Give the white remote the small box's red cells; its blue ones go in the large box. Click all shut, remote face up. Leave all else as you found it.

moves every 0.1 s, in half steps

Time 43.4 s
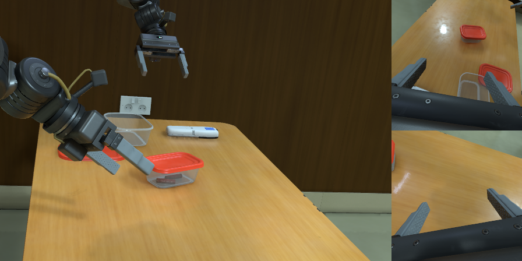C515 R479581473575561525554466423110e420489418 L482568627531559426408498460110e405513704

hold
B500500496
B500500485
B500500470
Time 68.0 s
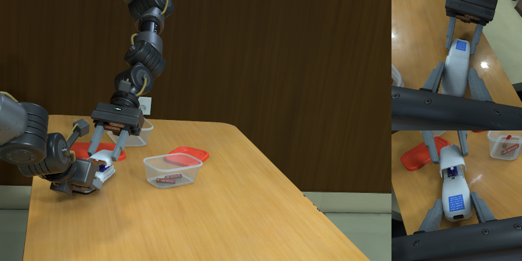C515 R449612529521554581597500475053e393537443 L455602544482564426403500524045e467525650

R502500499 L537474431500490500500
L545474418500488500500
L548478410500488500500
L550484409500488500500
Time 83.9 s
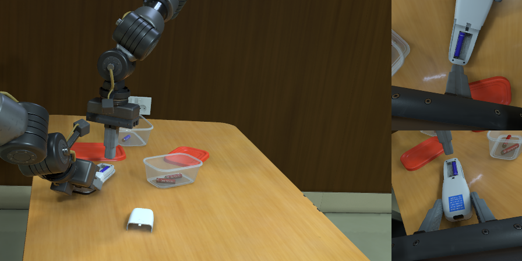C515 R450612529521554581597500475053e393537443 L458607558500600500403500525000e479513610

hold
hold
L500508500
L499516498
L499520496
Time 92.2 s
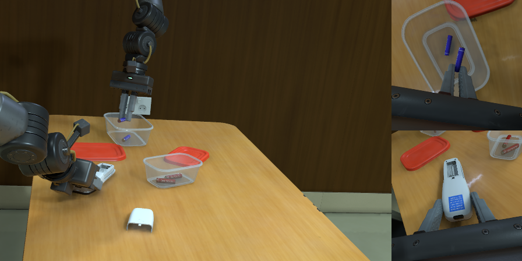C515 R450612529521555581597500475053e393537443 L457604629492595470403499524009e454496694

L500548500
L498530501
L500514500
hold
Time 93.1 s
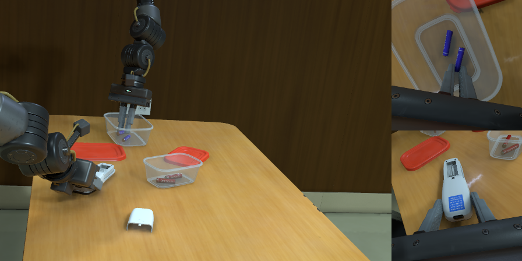C515 R450612529521555581597500475053e393537443 L456613629493595470403500525016e454501692

hold
L500496500
L500482500
L500460500
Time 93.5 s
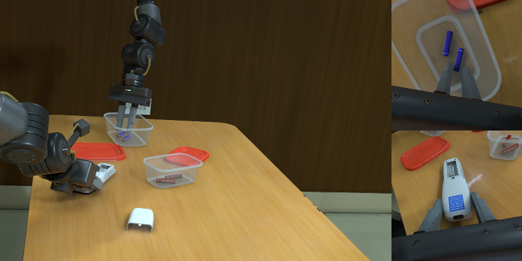C515 R450612529521555581597500475053e393537443 L457613629493595470403500525018e454500693

L501432497
L507418486502504499500
L523438456505512496500
L541472425507520495500
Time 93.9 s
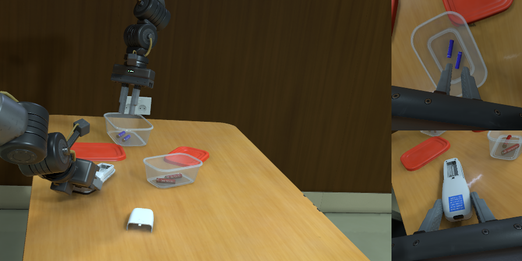C515 R450612529521555581597500475053e393537443 L458598626493596472404501528018e455493694

L553494406508524493500e584524408
L558500402510524492503
L555502401510526492500
L554500403509526494500
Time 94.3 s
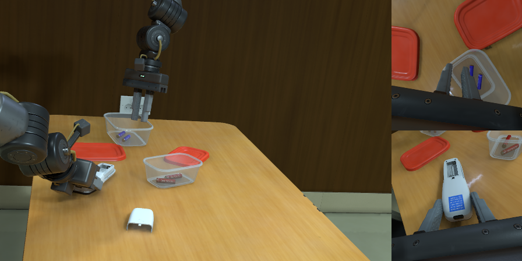C515 R450612529521555581597500475053e393537443 L470597606494597478410504544020e472498675

L554500403509526494500
L556500402509526494500
L555502401510526494500
L554500403510526494500
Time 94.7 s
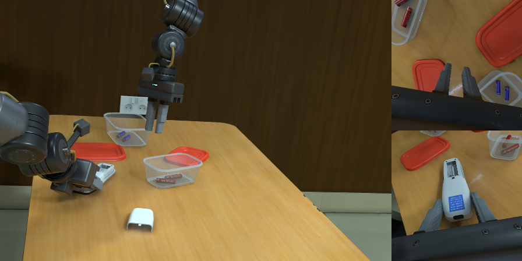C515 R450612529521555581597500475053e393537443 L481598586494599486421504561021e483500650

L552500404509526494500
L553500406509524496500
L554500408509524496500
L548500416509522496500
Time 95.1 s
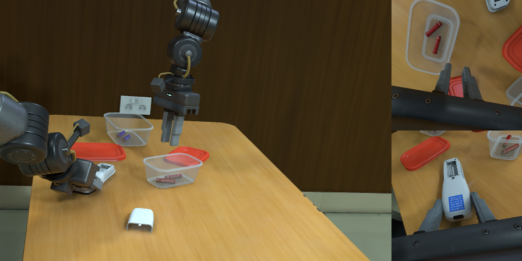C515 R450612529521555581597500475053e393537443 L492598566495600493433501574021e488498623

L536500434505518496500
L523498456503512497500
L513500480
hold
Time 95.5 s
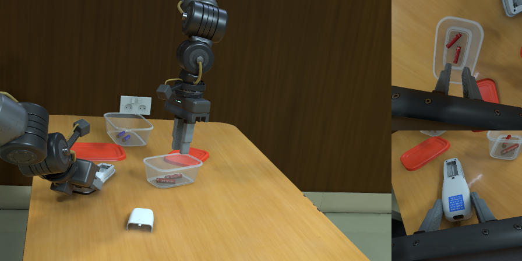C515 R450612529521555581597500475053e393537443 L498598556496600497440500580021e487497609

L501500502500500500500
hold
hold
L497502497504500494500
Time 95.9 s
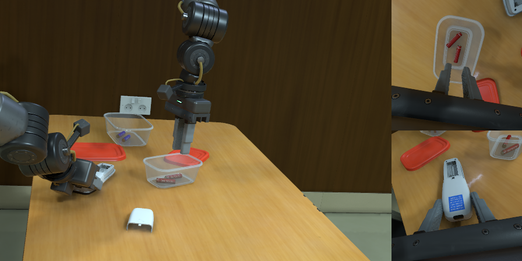C515 R450612529521554581597500475053e393537443 L498598556496600497440500580021e487497609

L494506496508500488497
L489512494514500481500
L486514493519500477500
L486520491521500472500
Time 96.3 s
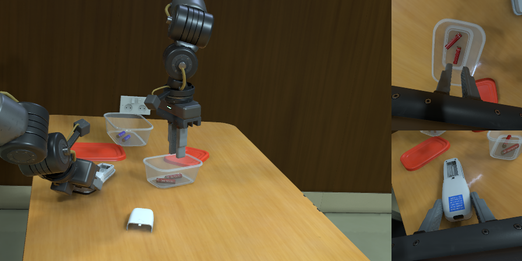C515 R450612529521555581597500475053e393537443 L496600555510599508440500580018e485498602

L486528491521500472500
L489544494515500479500
L494556496
L500552500503500497497
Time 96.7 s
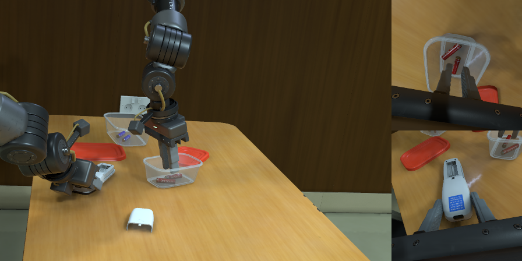C515 R450612529521554581597500475053e393537443 L494610553522596517440500580018e478505591

L501536502
L500518500
hold
hold
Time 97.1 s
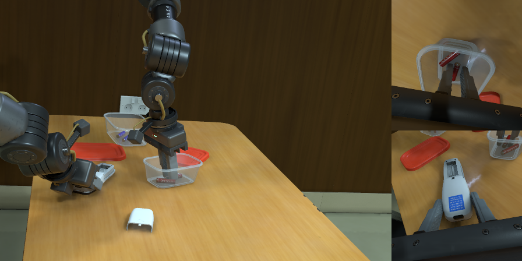C515 R450612529521554581597500475053e393537443 L494613553522596517440499580015e476508589

L500498500499500498495
hold
L500500500500500500497
hold
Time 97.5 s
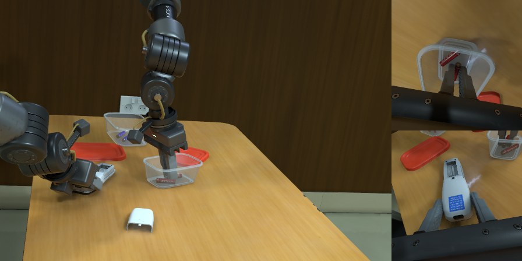C515 R450612529521555581597500475053e393537443 L494613553522596517440500580010e476508589

L500500500500500500497
hold
hold
L501482502
L498462501
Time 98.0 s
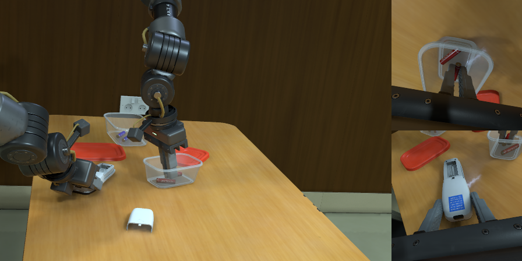C515 R450612529521554581597500475053e393537443 L494611553523596517440500580009e477507589

L493434499498498501500
L481422495496492501500
L447440487490472506500e520466513
L409476478482454509500e506490504
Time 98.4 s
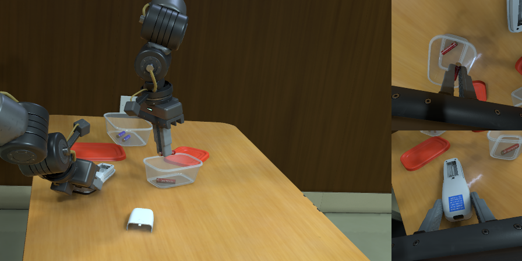C515 R450612529521555581597500475053e393537443 L487598552518597514430503572009e482499593

L388498473481446512500e497504497
L385506475482444514500e490518497
L392518476484446515500
L403526478486452514500
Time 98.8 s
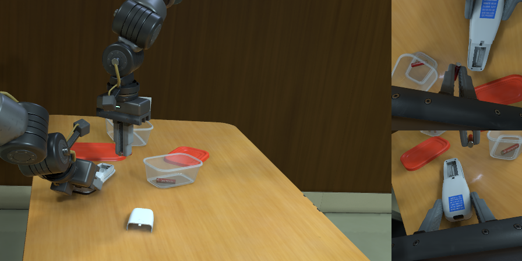C515 R450612529521554581597500475053e393537443 L466600547507600507410503543009e480503593

L427526484491464510500
L450522488494476507500
L476512494497488503500
hold
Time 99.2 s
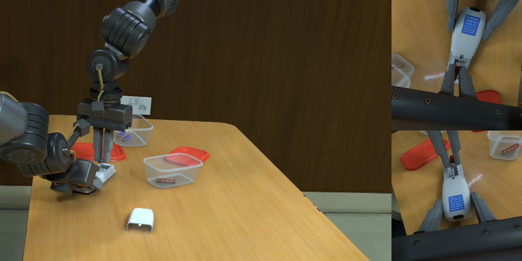C515 R450612529521554581597500475053e393537443 L455604544501600503403500525009e477510593

hold
hold
hold
L502510499
L502518499
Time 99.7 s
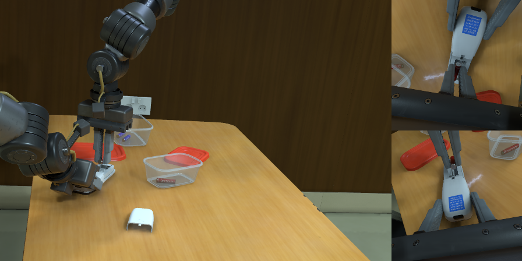C515 R450612529521554581597500475053e393537443 L456606544501600503403500525009e476510593

L500522500
L501520502498502501500
L500516504
L500508506
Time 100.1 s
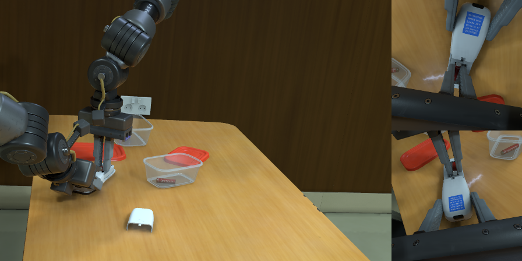C515 R450612529521554581597500475053e393537443 L455609545500600502403500526009e475512594

hold
L501500502
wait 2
L501500502500500500506
hold
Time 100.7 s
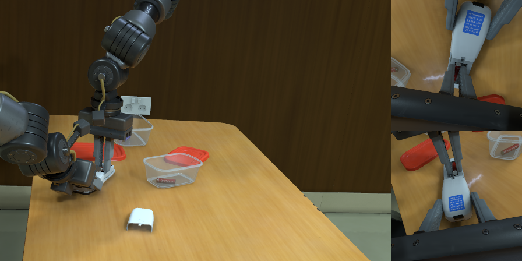C515 R450612529521555581597500475053e393537443 L456609545500600502403500526010e475512594

L500500500
hold
L499494498496500501500
L499484496490500502500
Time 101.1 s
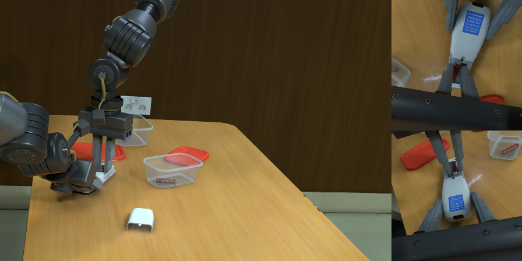C515 R450612529521554581597500475053e393537443 L456609545500600500403500526015e476512595

L499480492476500505495
L495484487461500511500
L494490485448500516500
L493492483440500517500
